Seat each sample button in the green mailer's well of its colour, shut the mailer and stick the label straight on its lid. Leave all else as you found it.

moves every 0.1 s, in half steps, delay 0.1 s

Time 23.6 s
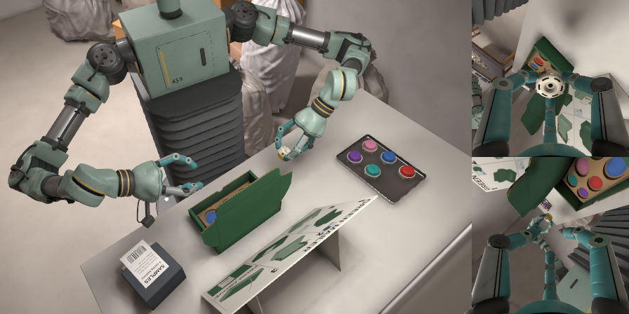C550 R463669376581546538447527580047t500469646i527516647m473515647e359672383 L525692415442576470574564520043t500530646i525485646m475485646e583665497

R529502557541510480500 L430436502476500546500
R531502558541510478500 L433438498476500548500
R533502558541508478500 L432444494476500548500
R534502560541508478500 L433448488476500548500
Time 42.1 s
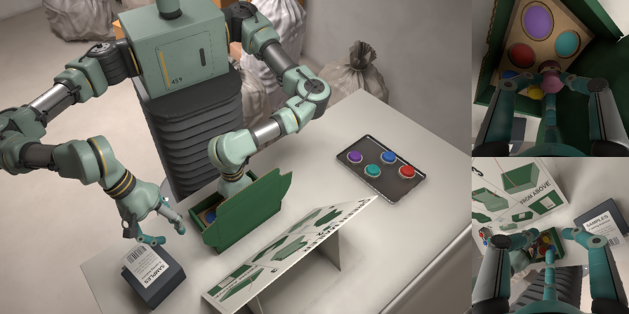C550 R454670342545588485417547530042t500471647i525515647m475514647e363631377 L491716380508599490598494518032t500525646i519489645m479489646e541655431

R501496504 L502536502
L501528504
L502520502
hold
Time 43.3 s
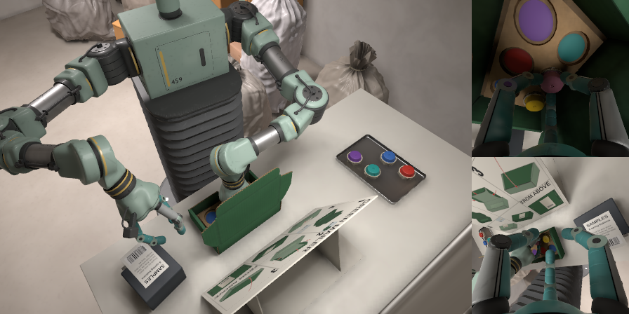C550 R454670343545588485417547530042t500471647i525515647m475514647e363631377 L491723380508599489598494518034t500527647i518489645m477488647e540660432

Li503498500
hold
hold
Li503499502
L499486506i504498502
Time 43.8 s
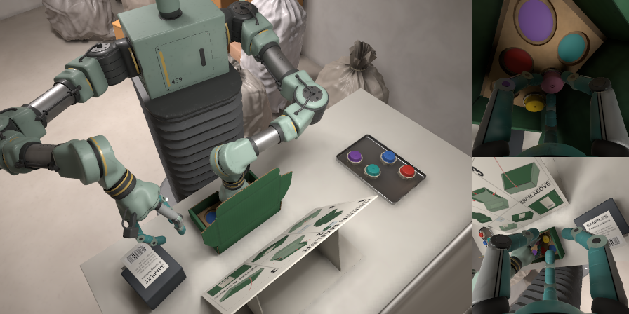C550 R454670343545588485417547530042t500471647i525515647m475514647e363631377 L491723380508599490598494518037t500529647i519488644m476488646e540661432

L496462507
L503434517498500500500
L516410530494500499500i502499501m499499500
L543414550490502498500i502499501m499498500
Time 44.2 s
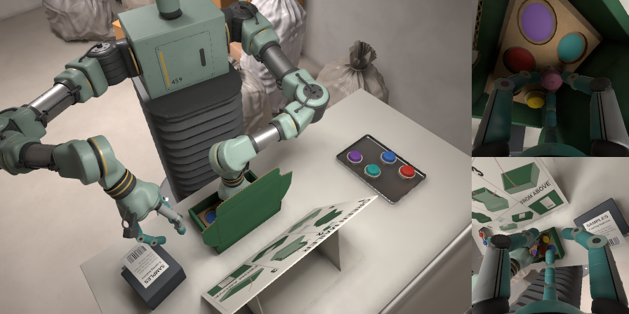C550 R454670342545588485417547530042t500471647i525515647m475514647e363631377 L490719381508599489598494518039t500529646i523487646m476488646e541658431

L573440572485504495500t500501500
L599468586481504494500i502499500
L616488592477504493500
L624498591477504493500
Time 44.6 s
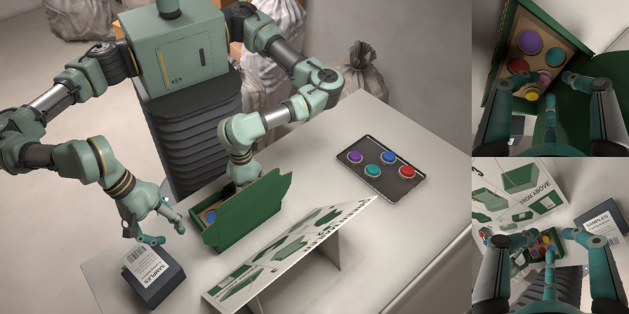C550 R454670343545588485417547530042t500471647i525515647m475514647e363631377 L499709389510598482598493517042t500529646i524486646m475486646e552651438

L627502588479504492500
L630502582481506492500
L634504575484506490500
L638504565486506491500
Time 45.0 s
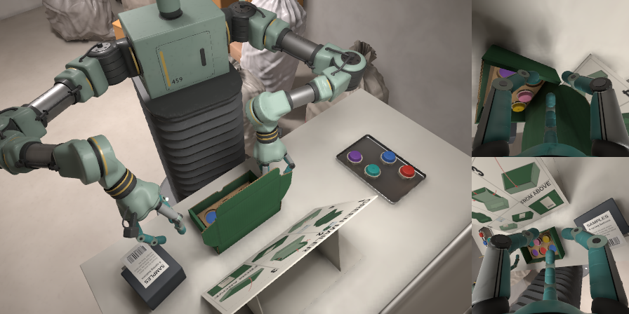C550 R454670343545588485417547530042t500471647i525515647m475514647e363631377 L519709402513595470598491516043t500530647i525485646m475486646e570652457

L641506558488506491500
L643506550
L646506543495504493500
L648506537501504494500e530488621
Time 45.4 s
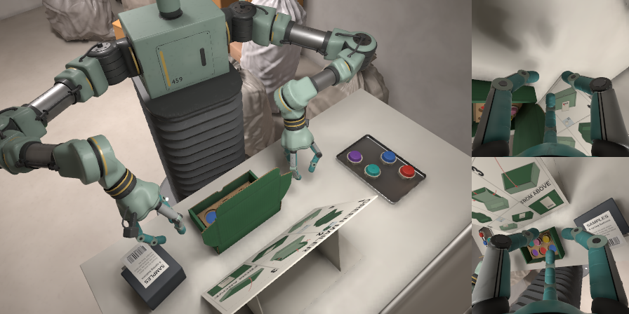C550 R454670343545588485417547530042t500471647i525515647m475514647e363631377 L540710411516592463598488513043t500530646i525485646m475486646e582653481

L649506529505506495500
L650504525513506497500
L649502521519504498500
L649500519525504499500
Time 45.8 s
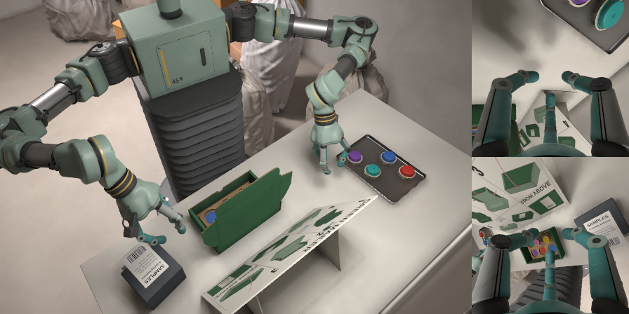C550 R454670343545588485417547530042t500471647i525515647m475514647e363631377 L563711416517592465598485510043t500530647i525485646m475486646e586651498

L647498520531504500500
L635496520535504501500
L614496520532504503500
L581494515524502501500
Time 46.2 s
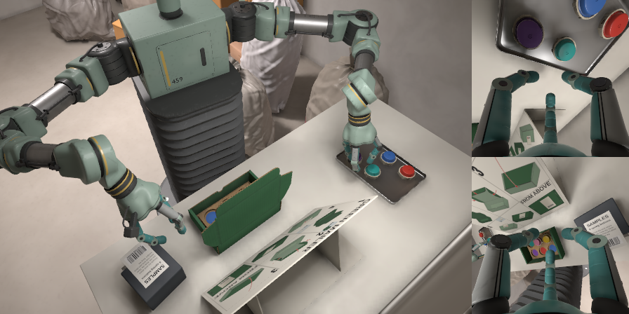C550 R454670343544588485417547530042t500471647i525515647m475514647e363631377 L586712419517596479599484506043t500530647i525485646m475486646e586648501

L549496512
hold
hold
L500496502
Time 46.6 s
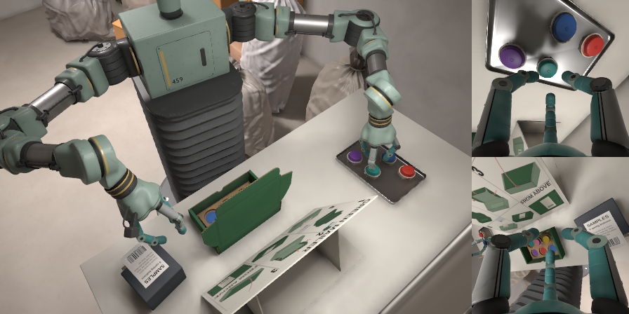C550 R454670343544588485417547530042t500471647i525515647m475514647e363631377 L597712421516598489599485503043t500530647i525485646m475486646e586646498

hold
L498496500502500500500
hold
hold
